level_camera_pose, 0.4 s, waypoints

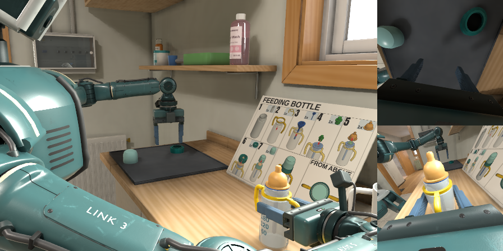R 180 279 573, -50 9 86, 86 -1 50, 59. L -75 276 1102, 1 100 -1, 96 -1 28, 80. Base. Camera 1244, 0 19 98, 100 0 0
R545570393450509586586499550059 L481569526501600499596499528080 B500500500

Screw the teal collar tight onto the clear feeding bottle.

R545570393450508586586499550046 L476574548501600499589499546080 B499500500
